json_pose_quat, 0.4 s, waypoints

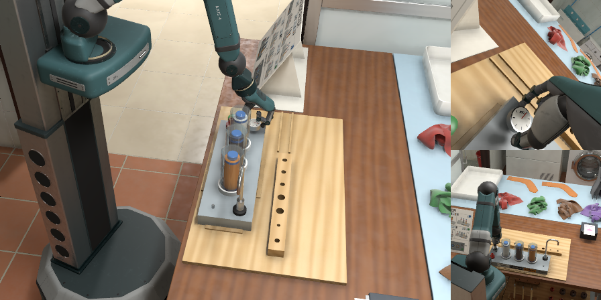R 481 196 72, -15 -7 -99, 91 39 -16, 28, tips 8 15 125, 25 70 125, 7 45 69. Base. Camera 922 -1009 1096, -31 68 -66, 90 43 3
{"arm": {"position": [0.481, 0.196, 0.072], "rotation": [0.044, -0.547, -0.833, 0.069], "gripper": 0.028, "thumb": [0.008, 0.015, 0.125], "index": [0.025, 0.070, 0.125], "middle": [0.007, 0.045, 0.069]}, "base": [0.000, 0.000, 0.000]}

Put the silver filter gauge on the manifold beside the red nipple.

{"arm": {"gripper": 0.000, "thumb": [0.008, 0.038, 0.123], "index": [0.025, 0.048, 0.120], "middle": [0.007, 0.045, 0.068]}}
